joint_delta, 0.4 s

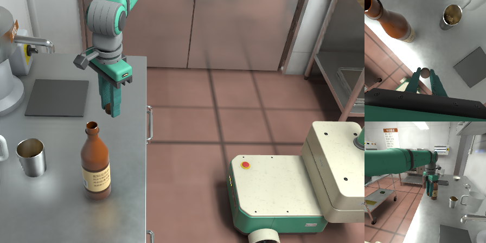R joints 10 90 -91 82 91 -89 -148, 651 318 159, 0 0 -100, 65 -76 0, 30. Camera 572 1149 911, -10 -72 -69, -99 6 8

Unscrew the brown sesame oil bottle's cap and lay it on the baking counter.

R498434449484444561525470
